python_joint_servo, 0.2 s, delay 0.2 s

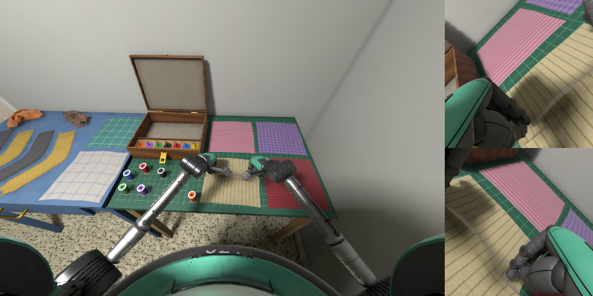R joints -2 23 -22 112 10 -62 19, 423 -133 39, 1 4 -100, 98 20 1, 0, tips 12 55 120, 22 41 121, 4 60 125, -12 51 121, -28 53 109. L joints 8 14 -34 105 1 -66 26, 438 46 40, 0 -2 -100, -97 23 -1, 0, tips 13 -43 123, 22 -50 125, 3 -51 126, -12 -50 122, -28 -90 109. Torso joints 358. Base. Head 0 48. Camera 91 0 612, 65 0 -76, 0 -100 0
right.servo_j([-0.034, 0.395, -0.386, 1.959, 0.178, -1.090, 0.328])
right.gripper.move(0.000)
right.move_thumb(0.012, 0.055, 0.120)
right.move_index(0.022, 0.041, 0.121)
right.move_middle(0.004, 0.060, 0.125)
right.move_ring(-0.012, 0.051, 0.121)
right.move_little(-0.028, 0.053, 0.109)
left.servo_j([0.133, 0.253, -0.595, 1.827, 0.020, -1.159, 0.447])
left.gripper.move(0.000)
left.move_thumb(0.013, -0.043, 0.123)
left.move_index(0.022, -0.050, 0.125)
left.move_middle(0.003, -0.051, 0.126)
left.move_ring(-0.012, -0.050, 0.122)
left.move_little(-0.028, -0.090, 0.109)
torso.move(0.358)
base.move(0.000, 0.000, 0.000)
head.move(0.000, 0.839)

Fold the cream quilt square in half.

right.servo_j([-0.035, 0.395, -0.386, 1.960, 0.177, -1.090, 0.328])
right.gripper.move(0.005)
right.move_thumb(0.012, 0.033, 0.126)
right.move_index(0.024, 0.061, 0.128)
right.move_middle(0.003, 0.068, 0.127)
right.move_ring(-0.013, 0.062, 0.124)
right.move_little(-0.030, 0.063, 0.111)
left.gripper.move(0.001)
left.move_thumb(0.014, -0.032, 0.125)
left.move_index(0.023, -0.063, 0.128)
left.move_middle(0.002, -0.062, 0.128)
left.move_ring(-0.014, -0.062, 0.124)
left.move_little(-0.028, -0.093, 0.108)
